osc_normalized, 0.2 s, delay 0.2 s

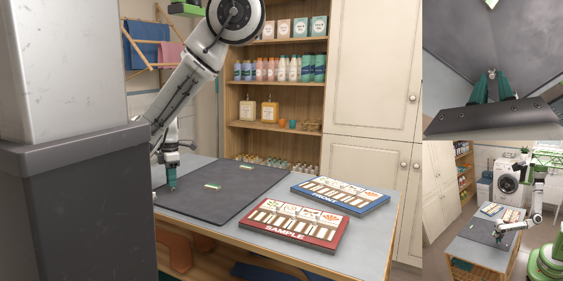R 555 405 40, 1 0 -100, -58 -81 0, 25. Base. Camera -271 -338 472, 80 55 -24, 56 -83 -2

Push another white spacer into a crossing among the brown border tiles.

[0.005, -0.002, -0.008, 0.000, 0.000, 0.000, 0.48, 0.000, 0.000, 0.000]
